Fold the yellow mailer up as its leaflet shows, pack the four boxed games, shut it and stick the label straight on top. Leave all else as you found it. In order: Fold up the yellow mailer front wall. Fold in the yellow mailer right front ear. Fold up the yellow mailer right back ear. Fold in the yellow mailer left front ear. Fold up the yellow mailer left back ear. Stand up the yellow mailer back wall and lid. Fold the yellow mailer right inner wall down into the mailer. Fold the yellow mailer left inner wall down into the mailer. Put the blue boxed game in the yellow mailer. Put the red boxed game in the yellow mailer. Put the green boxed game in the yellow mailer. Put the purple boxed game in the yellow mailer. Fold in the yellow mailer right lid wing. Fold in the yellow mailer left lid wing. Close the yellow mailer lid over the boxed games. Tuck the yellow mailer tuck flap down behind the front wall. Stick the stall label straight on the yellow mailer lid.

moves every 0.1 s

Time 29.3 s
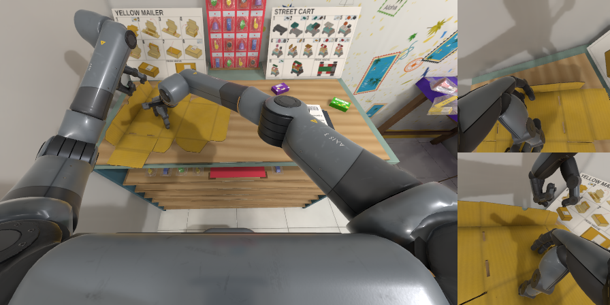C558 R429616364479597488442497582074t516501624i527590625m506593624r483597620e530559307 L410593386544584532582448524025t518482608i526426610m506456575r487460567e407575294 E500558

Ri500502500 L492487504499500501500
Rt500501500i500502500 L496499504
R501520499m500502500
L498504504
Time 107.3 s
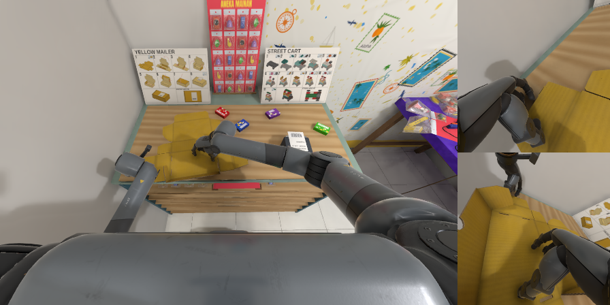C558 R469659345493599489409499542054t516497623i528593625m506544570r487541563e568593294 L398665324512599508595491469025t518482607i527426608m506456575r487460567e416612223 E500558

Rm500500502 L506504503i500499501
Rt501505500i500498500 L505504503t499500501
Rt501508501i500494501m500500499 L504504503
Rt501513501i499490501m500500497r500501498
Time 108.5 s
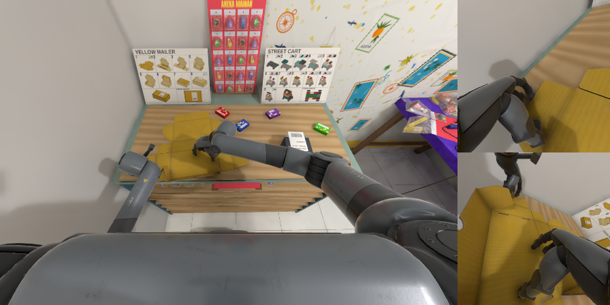C558 R470659345493599489410498543054t516497623i528592625m506544570r487541562e568593294 L401664324512599507595490470029t517483608i527420610m506456575r487460567e418613224 E500558

R504517498r500500502 L507497506498502496500t501495498i500506498m500500497r500500497
Rm500500502r500499502 L507493506498502495500e496499505
L508489506498502492500m500500497r500500497
Rm500500501 L510485506497502490500t500499500m500500497r500499498
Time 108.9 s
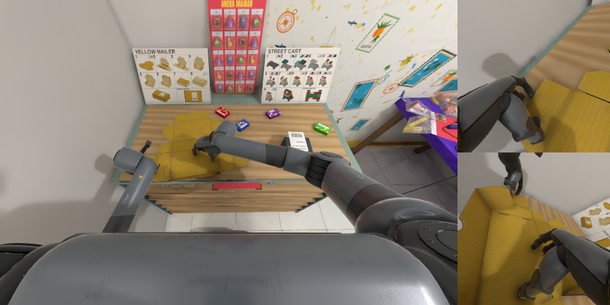C558 R470659345493599489409498543055t516496623i528592625m506544572r487540564e569593294 L402661324520598505594483471025t518478607i527418609m506456572r487460564e417613225 E500558

Rm500500501 L513484506496502489500
Rr500500501 L515485507496502489500
L518486507496502490500t499499500i499508499m500500499r500500499
L521489507497502491500i499508500m500500498r500500498
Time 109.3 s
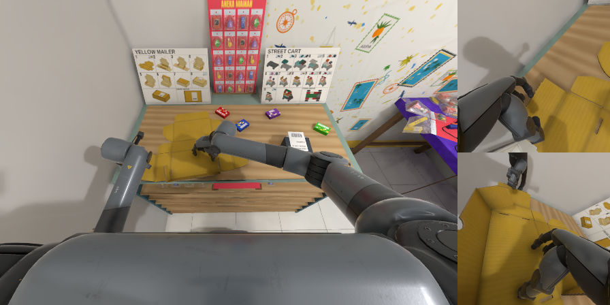C558 R470659345493599489409499542054t516497623i528592625m506544573r487540565e569593294 L405654325531595502591470472024t518478607i527419608m506456570r487459563e417613229 E500558

Rm500500501 L524493507497502493500t500498500
L518490508t501500500i500503500
Rt501503500 L509482511500501501500t500505501i500501501m500500506r500501505
Ri500499500 L502484522502501507500i500500501m500500507e493497518
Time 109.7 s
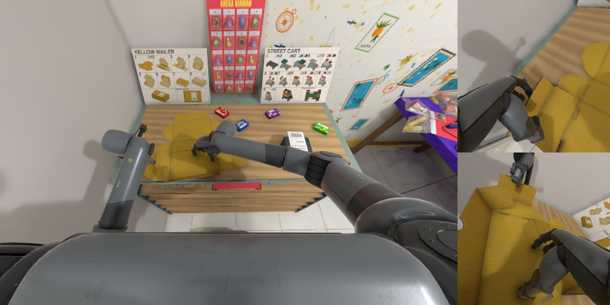C558 R469659345493599488409499542054t516497623i528593625m506544574r487540565e568593294 L413648327538593499589464472020t518477607i527425608m506456568r487459561e418614233 E500558

R503517498 L498495539504501513500i500500501m500500507r500500505e491496529
L497510548505500516500m500500502r500500502e495496533
Ri500499501 L498522546505500515500
L499530534504500511500i500501500
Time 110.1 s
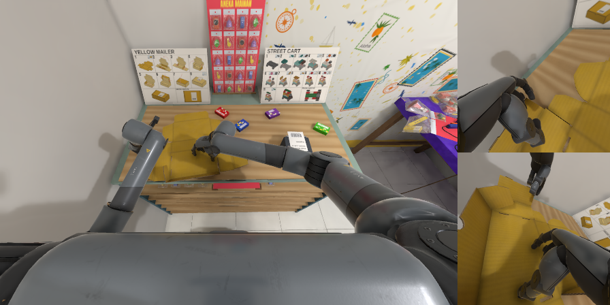C558 R469659345493599489409499542055t516497623i528593624m506544574r487540565e568593294 L411650345517598505594486469025t517482608i527425609m506457575r487460567e416613246 E500558

R504516498 L499534517502500506500
L499532506
L499526502501500500500
L499519501
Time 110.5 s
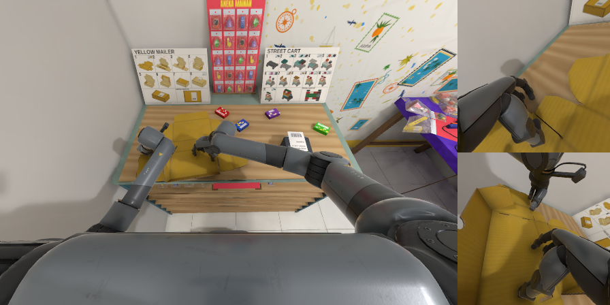C558 R470659345493599489409499542054t516497623i528593625m506544574r487540565e568593294 L411662349512599507595491469025t517482608i527425609m506457575r487460567e418613248 E500558

L499515501
L502511503
L506506504
L508504503
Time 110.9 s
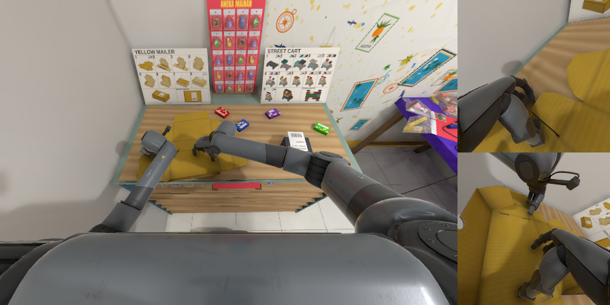C558 R470659345493599489409499542054t516497623i528593625m506544574r487540565e568593294 L412665349511599508595492469025t517482608i527426609m506457575r487460567e419614249 E500558

L508504503
L507504503
L506504503
L505504503
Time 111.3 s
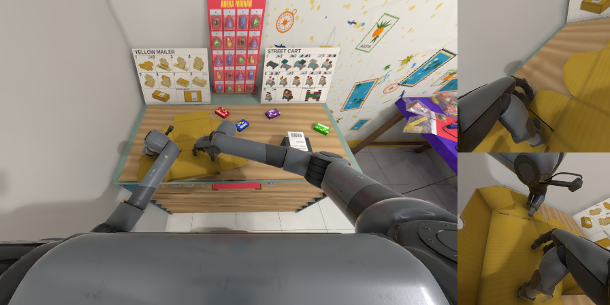C558 R470659345493599489409498542054t516497623i528593625m506544574r487540565e568593294 L414665350511599508595492470026t517482608i527424609m506457575r487460567e421614249 E500558

hold
Lt500501500
Li500503500
R503517498 L504504504
L505504504
L506503505499502498500
L507502505498502496500i499505500
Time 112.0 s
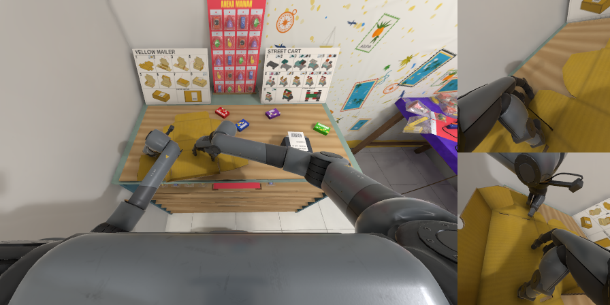C558 R470659345493599489409498542054t516497623i528593625m506544574r487540565e568593294 L415665350511599508595492470027t517483608i527422609m506457575r487460567e421614250 E500558

L506500505498502495500e497499503
L506498506498502493500i499507500
L505496506497502492500
L506492505496501489500i499509499
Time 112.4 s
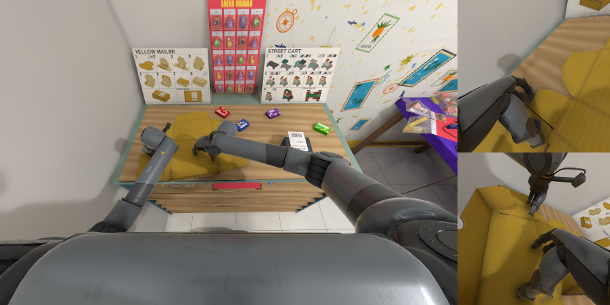C558 R470659345493599489410498543055t517497623i528592625m506544574r487540565e569593294 L415664350518598505594484470028t517483608i527421610m506457575r487460567e420613251 E500558

L506488505495501486500t500499500i499510498
L509486505495502484500
L513484506495503484500i499511497
L519485506495504486500i499512498
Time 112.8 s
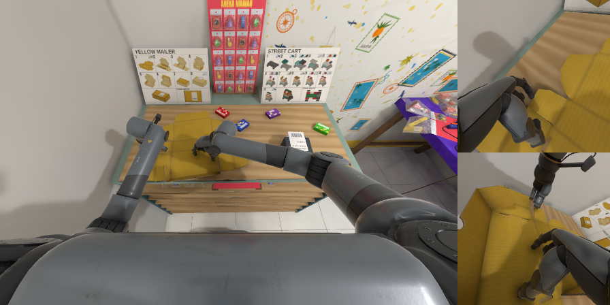C558 R470659345493599489410498543055t517497623i528592625m506544574r487540565e569593294 L417656350539592499588462472027t517482608i527422609m506457575r487460567e421613254 E500558

L524488506496506489500i499511498
L529493506496508491500i499510500
L523492506497507494500
L522495506496507492500i500500501
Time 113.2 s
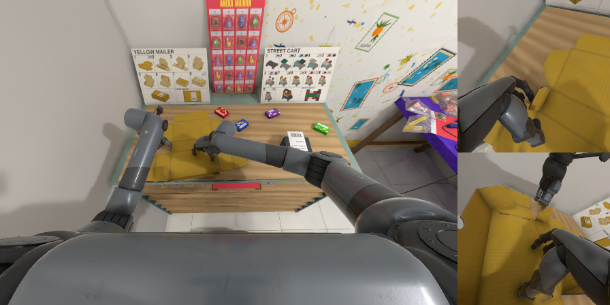C558 R469659345493599488409499542054t517497623i528593625m506544574r487540565e568593294 L427651351550586491580450467021t517482608i526432608m506457575r487460567e422612258 E500558

R503517498 L522499506495508489500i500499501
L522504507493509487500i500497501
L521510507490511484500i500496500
L519517507491511485500i500496500
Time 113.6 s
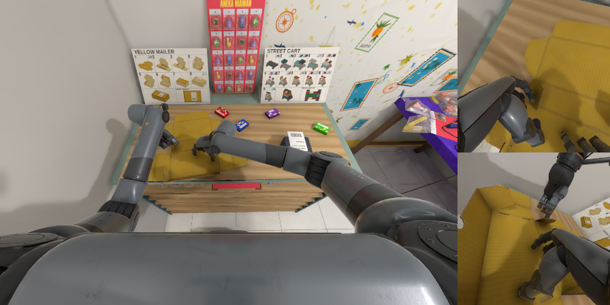C558 R469659345493599489409499542054t517497623i528593625m506544574r487540565e568593294 L437651353563573475563432463023t517482608i526430609m506457575r487460567e425610266 E500558

L514524507493508489500i500496500
L508522505496505494500i500497500
L503512503i500497500
L503500501499501499500i501493502
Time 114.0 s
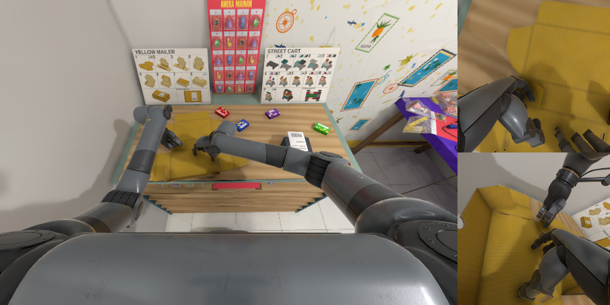C558 R470659346493599489410498543054t517497623i528593625m506544574r487540565e568593294 L441657355568565466553425462022t517482608i526431607m506457575r487460567e427608272 E500558

L501483501i501492503e495498500
L494466501502498503500i501494502
L484454499508495510500i500497501
L482462499512501511500t500495500i500504500
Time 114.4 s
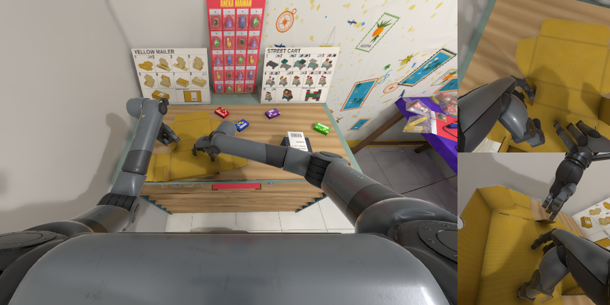C558 R469659345493599488409498542055t517497623i528592625m506544574r487540565e568593293 L439644353564571472560430460026t517482608i527422610m506457575r487460567e424609268 E500558

L487481503514516507500i499509500
L492497508513527504500
L494503510512530502500i500505499
L494505508512531501500
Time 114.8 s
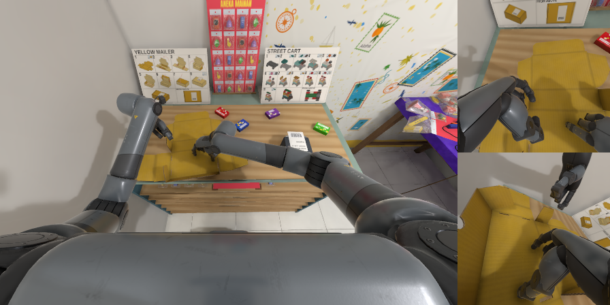C558 R469659345493599489409498542054t517497623i528593625m506544574r487540565e568593294 L434639355548582469546446429017t517477608i526431609m506457575r487460567e417608265 E500558

L494505507512532501500t500499500
L494504507512531502500t500502500i500502500
L495504508513531502500t500498499i499505499m500500498r500500498
L495505507512531501500t500500499i500501500m500499500r500499500
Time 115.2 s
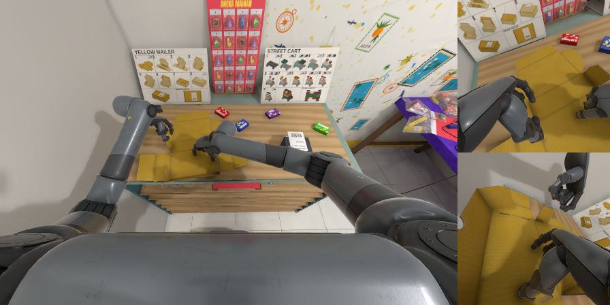C558 R470659345493599489409498542054t517497623i528593625m506544574r487540565e568593294 L432640357530589466507463407016t517477608i526433609m506456575r487460566e412605264 E500558

L495505506512531501500t500499500i500498500r500500501
L495504506512532501500m500500501r500500501
L494504506512532501500
L494504507512531501500
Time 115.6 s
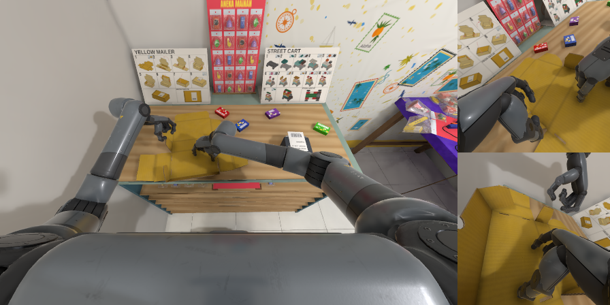C558 R470659345493599489409498542054t517497623i528593625m506544574r487540565e568593294 L429641359513595473462480410016t517476607i526432609m506456575r487460567e407602264 E500558

L494505506512531501500
L493505506512531502500
L493505505512531502500
L494505505512531501500
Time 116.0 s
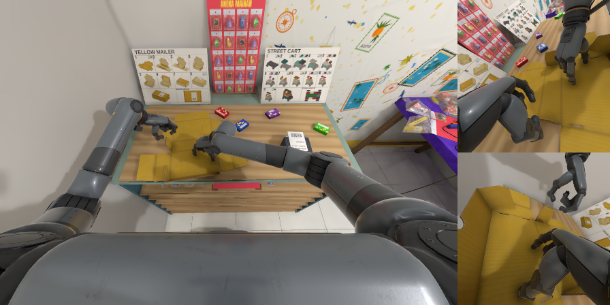C558 R470659345493599489409498542054t517497623i528593625m506544574r487540565e568593294 L427643361501599488425493434016t517476608i526431609m506456575r487460567e404599266 E500558

L494505505512531501500
L493504506511529501500
L494504505510525501500
L496504504507517501500
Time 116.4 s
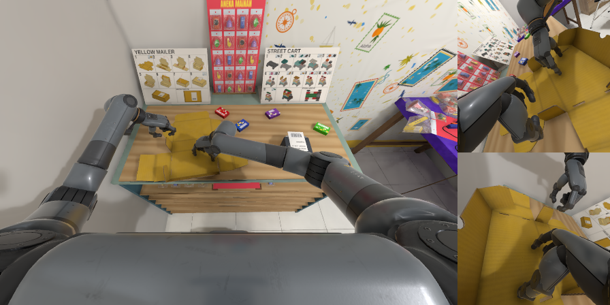C558 R470659345493599489409498542054t517497623i528593625m506544574r487540565e568593294 L424644363498600506405500470016t517476608i526431609m506456575r487460567e402596269 E500558

hold
L498502502500502500500
L499502502
hold
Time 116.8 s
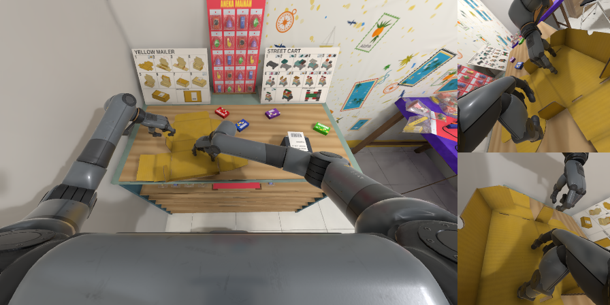C558 R470659345493599489409498542054t517497623i528593625m506544574r487540565e568593294 L424644363498600509403500477016t517476608i526431609m506456575r487460567e402595270 E500558

hold
hold
L498503502
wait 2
L499502502
hold
R503516498 L500500502499499500500
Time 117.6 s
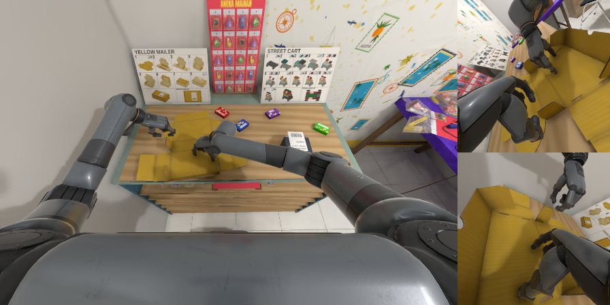C558 R470659345493599489409498542054t517497623i528593625m506544574r487540565e568593294 L424644363498600509403500477016t517476608i526431609m506456575r487460567e402595270 E500558

R503511498t500502501i500501500r500500501 L503489498498497499500
R503503498t500501501i500502500m500500501 L508480492497493499500t500503500i500497500
R502489498t500499501i500503500r500500501 L520488477494484497500t500509501i501491500
R501472498e510489506 L532501463491476495500t500513506i501486506
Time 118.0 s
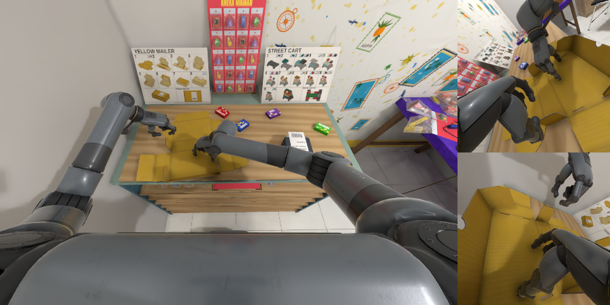C558 R471658343494599487409500542054t517498624i528595625m506544574r487540566e570592292 L427639359499600505405501469018t517477608i526430609m506456575r487460567e401597263 E500558

R502454499500501500500 L538511456490473494500t500516512i501484514
R506448498500503500500t500502500i500497500 L536517458490474495500t500515514i501485515
R519455495500512500500i500496501 L526528470492481496500
R533466493499521501500t500513501i499486501m500500498r500500498 L515537485496489497500t500505504i500496503
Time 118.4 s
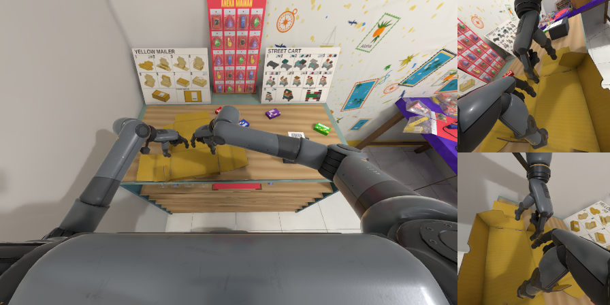C558 R474637343493599488413500550054t517498624i528594625m506544575r487540566e578588295 L443646341508599491425500434049t517498622i528408625m506456575r487460567e405606245 E500558

R543480491499527501500t500500499i500499500m500500501r500500501 L507539494498495498500e514511489
R546489490499529501500t500508501i499492500m500500499r500500499 L502535498t500502500
R546493488499529501500t500495499i501506499m500500501r500500501 L500529499
R544493488499528501500 L500522500
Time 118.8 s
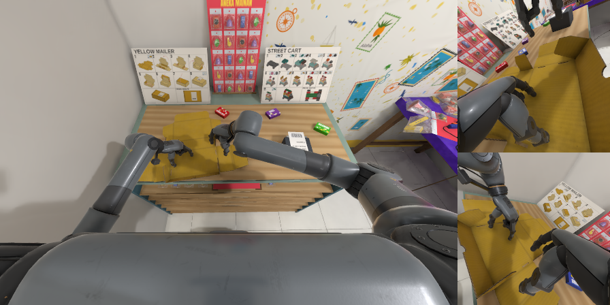C558 R493630338486599491441499581044t517504625i527587626m506544574r487540566e594592281 L445661339510599490428500430053t517501623i528407625m506456575r487460567e409609242 E500558

R538494490499525500500 L499516499
R530497494499520500500 Lt499498501
R516500500499512500500 Lt499497501
Li500499500
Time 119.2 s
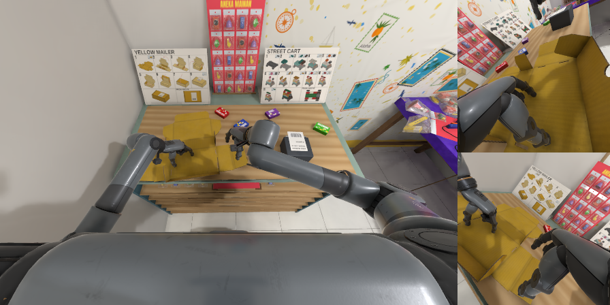C558 R506628336483598495467499594052t517500624i528592625m506544575r487540566e601594271 L445661341509599491428500430054t518503623i528408625m506456575r487460567e409609244 E500558

R499502503 Lt498496501
hold
R499502502 Lt498496501
Lt498496501
R498502503 Lt498495501i500498500
R497502503 Lt498498500i500499500
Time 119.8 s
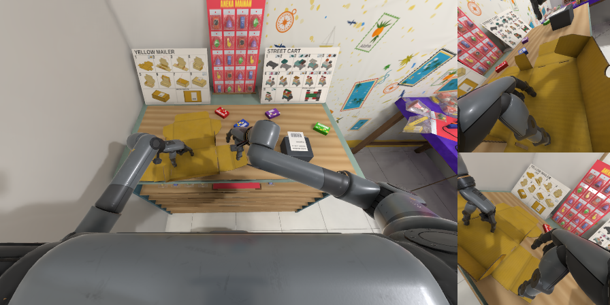C558 R506628336483598495467500594052t517500624i528592625m506544575r487540566e601594271 L445661340509599490428500430054t518502624i528408625m506456575r487460567e409609244 E500558

Lt499495500i500505500m500500499r500500499
Lt499490501i499510501m500500497r500500497
Lt500485501i499514500
Lt499488501i499510501m500500497r500500497
